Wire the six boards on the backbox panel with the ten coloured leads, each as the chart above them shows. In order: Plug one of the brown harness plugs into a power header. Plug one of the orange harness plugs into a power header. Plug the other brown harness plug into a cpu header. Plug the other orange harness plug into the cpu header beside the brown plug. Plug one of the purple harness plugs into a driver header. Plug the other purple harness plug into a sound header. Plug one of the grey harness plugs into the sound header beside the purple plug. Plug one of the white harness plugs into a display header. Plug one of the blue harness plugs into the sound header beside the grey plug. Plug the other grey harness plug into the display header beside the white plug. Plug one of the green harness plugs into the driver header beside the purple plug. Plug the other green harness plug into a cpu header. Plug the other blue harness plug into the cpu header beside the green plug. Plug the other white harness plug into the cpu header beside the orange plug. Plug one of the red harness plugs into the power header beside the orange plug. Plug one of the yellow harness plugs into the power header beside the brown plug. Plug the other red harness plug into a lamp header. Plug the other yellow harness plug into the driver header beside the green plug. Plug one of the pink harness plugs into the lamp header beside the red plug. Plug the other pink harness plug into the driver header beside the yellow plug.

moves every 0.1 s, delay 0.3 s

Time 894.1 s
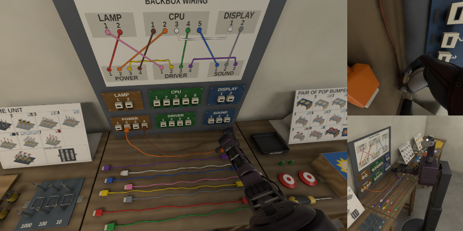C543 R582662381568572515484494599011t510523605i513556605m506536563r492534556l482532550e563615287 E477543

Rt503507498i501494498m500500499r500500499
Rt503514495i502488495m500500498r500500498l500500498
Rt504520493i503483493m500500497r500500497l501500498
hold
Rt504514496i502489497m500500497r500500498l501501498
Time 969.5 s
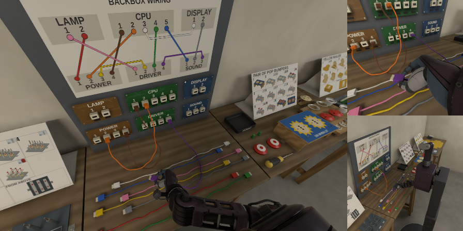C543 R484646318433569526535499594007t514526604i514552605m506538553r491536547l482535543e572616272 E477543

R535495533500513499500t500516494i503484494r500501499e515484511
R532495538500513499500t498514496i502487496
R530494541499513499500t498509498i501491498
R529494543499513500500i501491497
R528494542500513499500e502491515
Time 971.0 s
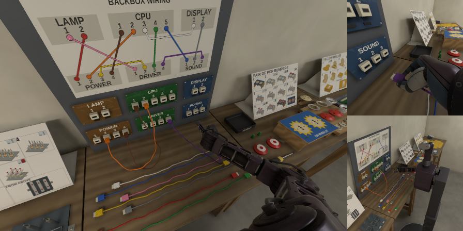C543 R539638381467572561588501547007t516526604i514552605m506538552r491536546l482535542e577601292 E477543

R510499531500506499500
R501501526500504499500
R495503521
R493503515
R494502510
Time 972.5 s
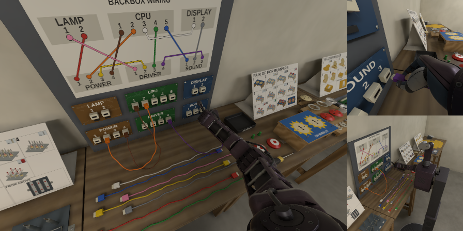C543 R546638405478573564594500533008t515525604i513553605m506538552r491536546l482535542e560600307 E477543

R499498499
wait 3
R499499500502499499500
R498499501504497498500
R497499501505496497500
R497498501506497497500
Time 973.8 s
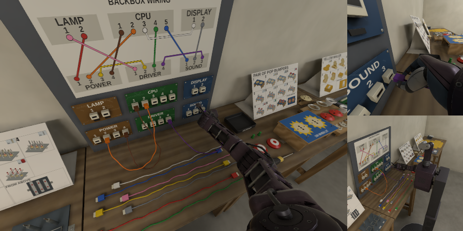C543 R545638407477569569592493538008t515525604i513553605m506538552r491536546l482535542e560601306 E477543

R498500501502500501500
R498499502499500500500t500512497i502488496
R498497502496500499500t501514496i503485495
R498498502498500500500t502516495i503483494
R498500502501500501500t503519493i504481492
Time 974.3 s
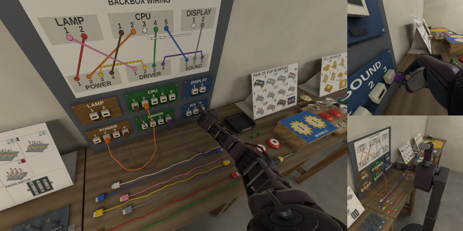C543 R544638408477568570592493537008t514525604i513553605m506538552r491536546l482535542e558601307 E477543

R498500502t503521492i503479491
Rt503522491i503478490
Rt502522491
Ri495479491
Rt505515495i501484494
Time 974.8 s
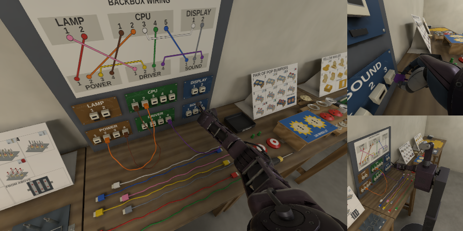C543 R545638408477569568593495537006t513526604i522552605m506538552r491536546l482535542e558601308 E477543

Rt505518494i503481493
Rt505521492i503478491
Rt506523491i504476490
Rt504517495i503483494
Rt505519494i504480493
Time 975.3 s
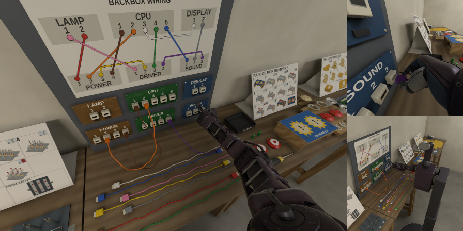C543 R544637409476569568593495537007t510526604i513553605m506538552r491536546l482535542e558601307 E477543

R500500499t505523491i504477490
R500500497t505521492i502479491
R500500495t505523491i499477489
R502499493501500499500t505516495i499484494
R502498493t505511497i498489496
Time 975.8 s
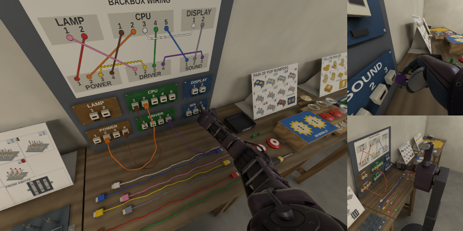C543 R544638408476569568593495538006t509526604i517552605m506538552r491536546l482535542e558601307 E477543

R501499493500500499500
R501499495500500499500i500488496e506498499
hold
R500499499
hold
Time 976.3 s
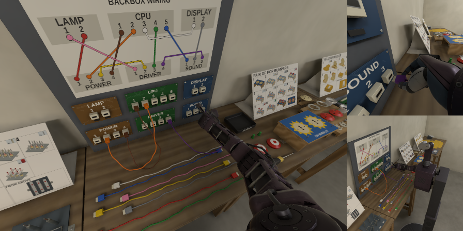C543 R545638405477569569592493538008t511525604i513553605m506538552r491536546l482535542e561601305 E477543

hold
hold
R499499500502500502500
R498500501504500504500
R498500501506500505500
R499500501506501505500
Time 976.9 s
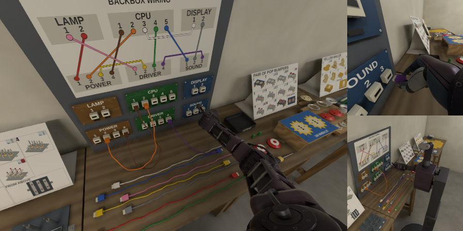C543 R546637405477569569592493537008t512525604i513553605m506538552r491536546l482535542e562601305 E477543

R499499501505501505500
R498499501505500505500
R498499501
R498499502502500501500
R498499502
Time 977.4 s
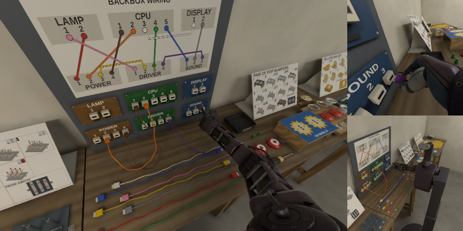C543 R545637407471559576593498536008t512525604i513553605m506538552r491536546l482535542e561603303 E477543

R498499502
R499500502501500501500
R499500501
R499499501499500501500
R498497502496500500500t503515496i503485495
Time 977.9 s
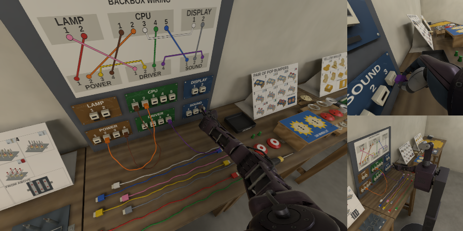C543 R544637408471557577593499536008t511525604i513553605m506538552r491536546l482535542e560603304 E477543

R498498502498500500500t503517495i503482494
R498500502501500501500t503520493i503480492
Rt504522492i503478491
Rt505524491i505476489
Rt505525490i504475488
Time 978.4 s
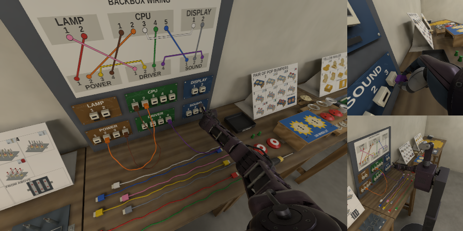C543 R544637409470558576593501536007t510525604i513552606m506538552r491536546l482535542e559603305 E477543

Ri502474488
hold
hold
R498499501496500497500
R497498502491501495500
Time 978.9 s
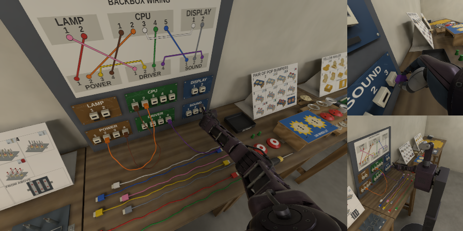C543 R544637409470557576593501536006t510526604i514552606m506538552r491536546l482535542e559603305 E477543

R497498502489501493500
R497498501489501494500
R497499501493501496500
hold
hold
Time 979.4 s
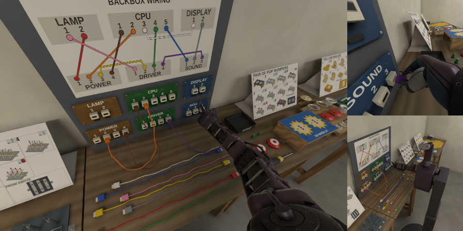C543 R544637409475568569594499535006t510526604i514552606m506538552r491536546l482535542e557600309 E477543

hold
R497502501503501501500t506529487i505471485
R496503501506502502500t507535482i507465479
R496502502501502500500t507536481i507464478
R495500503495502498500t508536480
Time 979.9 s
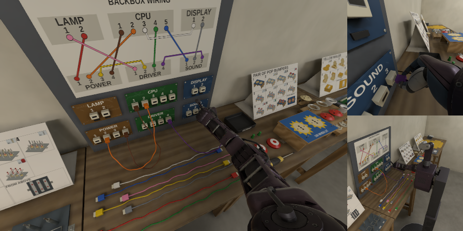C543 R544637409477570568594498533006t510526604i514552605m506538552r491536546l482535542e556600309 E477543

R495498504494501498500
R495499504495501499500i508463477
R495502504501501502500t509535481
R496504504506500504500e501501498
R496506503509500504500
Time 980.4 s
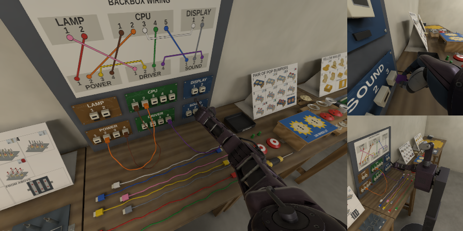C543 R543637410481573565595499530005t509528603i513553605m506538552r491536546l482535542e553599312 E477543

R496506503508500504500
R495502505500500500500
R494497506491500496500
R494494506485500494500
R494495506486499495500
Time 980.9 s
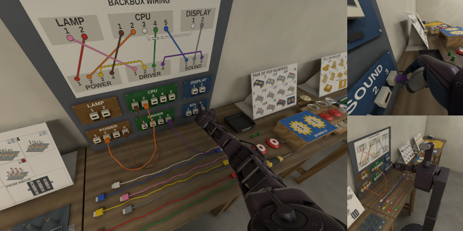C543 R543638411478566572596501529005t508528603i513553606m506538552r491536546l482535542e553601310 E477543

R495499505497499499500
R496504502509500504500
R496507501514500506500
R496508502513500506500
R496503504503499501500
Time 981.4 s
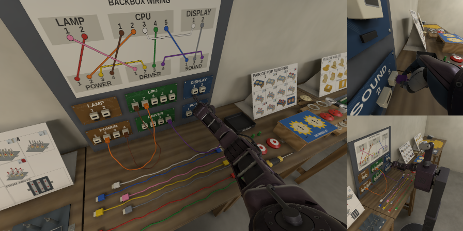C543 R543637411480571567596501528005t508528603i513554606m506538552r491536546l482535542e551598313 E477543

R495499504493499497500
R495498504492500497500
hold
hold
hold
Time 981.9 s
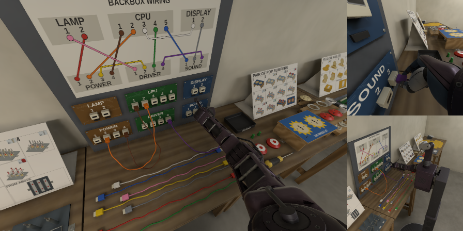C543 R543637411480571567596502527005t508528603i513554606m506538552r491536546l482535542e551599312 E477543

R495503502505499501500t509535480i508461476
R495504502508499503500
R495502503502500501500e500498501
R495498504494500497500
R495496505489499495500t510534482i509459475
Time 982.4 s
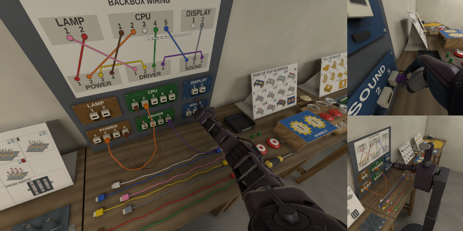C543 R543637411478567571596502528004t508529603i513554606m506538552r491536546l482535542e552600311 E477543

R495496505490499496500
R495498503498500499500
R496502502507500503500
R497504502511499505500
R497505502511499504500
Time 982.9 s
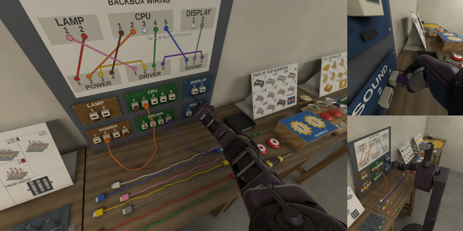C543 R542637412482576563596501526004t507530603i512555606m506538552r491536546l482535542e550597314 E477543

R496502504502499501500
R495499505494500498500
R495499505494500498500
hold
hold
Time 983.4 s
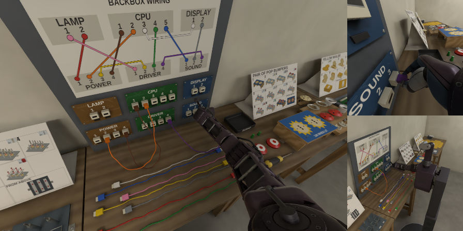C543 R542637412480570568596502526004t507530603i512555606m506538552r491536546l482535542e551599313 E477543

R497500501500500500500t509527488i507467484
R499499498t503510497i502488497
Rt499499500i500501500
R499499499t499498500i500504500
R500498495t500496500i500505500
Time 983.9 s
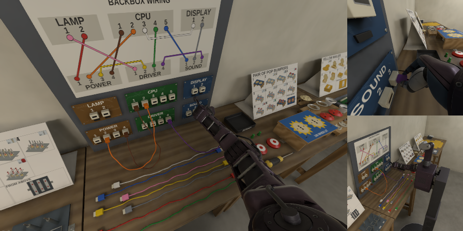C543 R543637411480572567597502526005t507529603i512555606m506538552r491536546l482535542e551598312 E477543

R503497491t503490500i500506499m500499504r500499503l501498502
R506494485t504491501m500498506l500499504
R508491480t504494501i500500499m499499507r500498506
R508491480t503498501i500498500m499500505r500499503l500499505
R505493484t502500500m500500504r500498503e519499491
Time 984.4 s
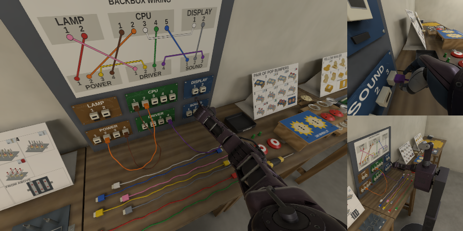C543 R544636407480572567597502526017t509520604i512562605m506537556r491535549l482533544e556600309 E477543

R502496491m500500502r500499503l501499503
R500499496t501500500i500499500m500500502
hold
Rr500500501
hold
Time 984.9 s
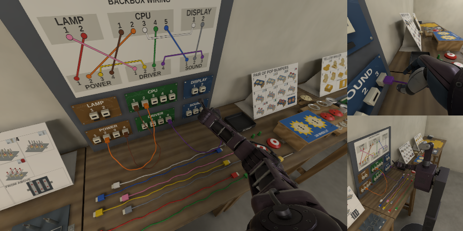C543 R547633401480572567597502526017t512519604i512561605m505536562r491533554l482532549e563600305 E477543

hold
R500498497499498498500
R501497494498496496500
R502496490497492493500
R503494486496489490500
R504493484495487489500
R504493484495486488500
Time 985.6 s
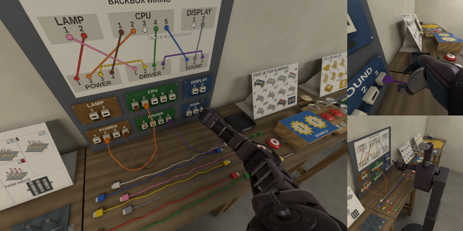C543 R547632399480574564595499530018t512518604i512561605m505536562r492533555l482532550e567599304 E477543

R504493484495485488500
R504493483495486488500
R504493483495486488500
R503494484495486488500
R503494484494486488500
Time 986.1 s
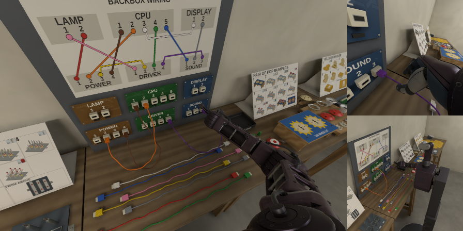C543 R550629391483583553583484553018t512518604i512561605m505536562r492533555l482532550e578593299 E477543

R503493484494486488500
R503493484495486488500e517477495
R503494484495486488500
R503493484495486488500
R503494483494487488500
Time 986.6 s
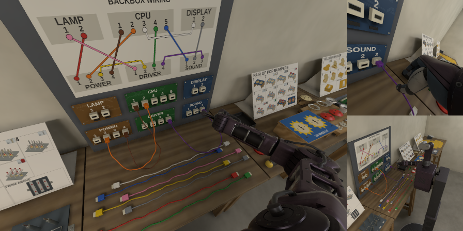C543 R552626382490591540561473575018t512518604i512561605m505536562r492533555l482532550e588583296 E477543

R503494484494487488500
R503494484495486488500
R503494484495486488500
R502495485495488489500
R501496489496491492500
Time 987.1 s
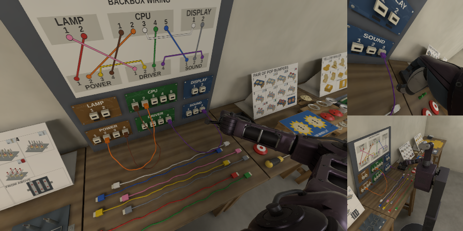C543 R554624373503595530533471590018t512518604i512561605m505536562r492533555l482532550e595572293 E477543

R501497493497494495500
R500498496
R499499498500499499500
hold
hold
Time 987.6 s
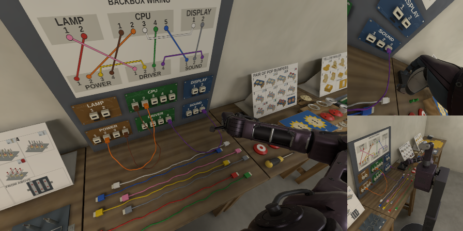C543 R556622367512596525513474596018t512518604i512561605m505536562r492533555l482532550e597566291 E477543

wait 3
R499499501
hold
R498500500
hold
hold
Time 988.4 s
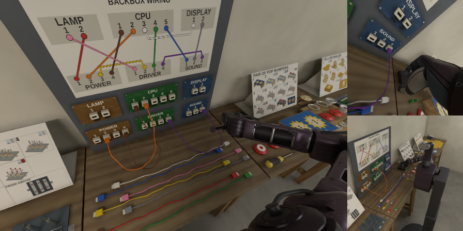C543 R556621368513596525512473596018t512518604i512561605m505536562r492533555l482532550e597566291 E477543

B497497500
B490488500
B480476501
B471466501
B465460501
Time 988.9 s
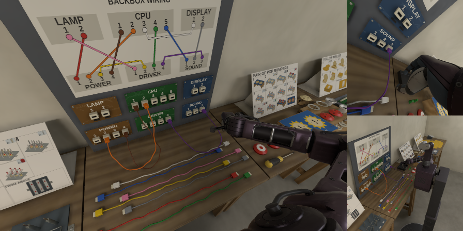C543 R557622367513596525512473596018t512518604i512561605m505536562r492533555l482532550e599566291 E477543

B465459501
R499499499 B469464501
B477473500
B488486500
hold
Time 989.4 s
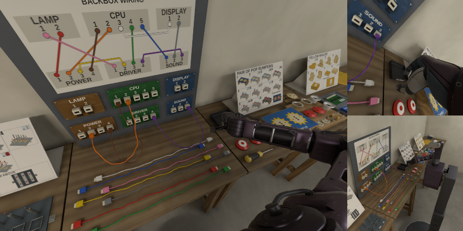C543 R555622368512596525512473596018t512518604i512561605m505536562r492533555l482532550e593566292 E477543

hold
hold
hold
hold
hold
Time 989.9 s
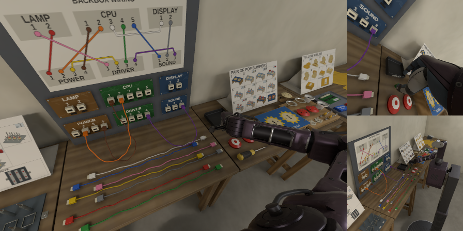C543 R556621367513596525512473596018t512518604i512561605m505536562r492533555l482532550e598566291 E477543

hold
hold
hold
hold
E503500
